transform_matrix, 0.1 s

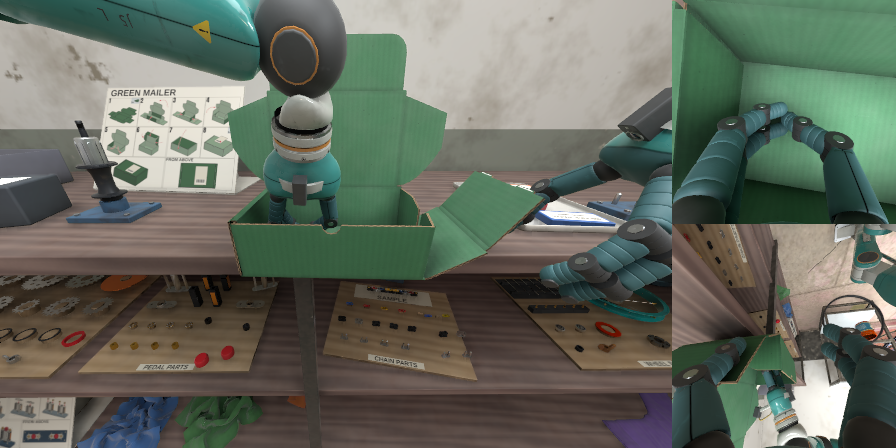R 390 -198 69, 13 57 -81, -98 20 -2, 85, tips 0 -52 146, 12 51 147, -12 50 147. L 508 51 20, 40 10 -91, 5 -99 -9, 0, tips 0 6 144, 12 -4 146, -12 -3 142. Base. Head 0 25. Camera 197 0 182, 91 0 -42, 0 -100 0
right matrix: -0.151 -0.979 0.134 0.390 -0.799 0.201 0.567 -0.198 -0.582 -0.021 -0.813 0.069; gripper: 0.085; thumb: 0.000 -0.052 0.146; index: 0.012 0.051 0.147; middle: -0.012 0.050 0.147
left matrix: 0.916 0.051 0.399 0.508 0.011 -0.995 0.101 0.051 0.402 -0.088 -0.911 0.020; gripper: 0.000; thumb: 0.000 0.006 0.144; index: 0.012 -0.004 0.146; middle: -0.012 -0.003 0.142
base: 0.000 0.000 0.000
head: 0.001 0.438

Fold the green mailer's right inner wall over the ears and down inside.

right matrix: -0.227 -0.952 0.203 0.407 -0.831 0.298 0.469 -0.164 -0.507 -0.062 -0.860 0.074; thumb: 0.000 -0.051 0.145; middle: -0.012 0.051 0.147
left matrix: 0.917 0.050 0.397 0.509 0.011 -0.995 0.099 0.051 0.400 -0.086 -0.913 0.013; thumb: 0.000 0.004 0.144; middle: -0.012 -0.006 0.146
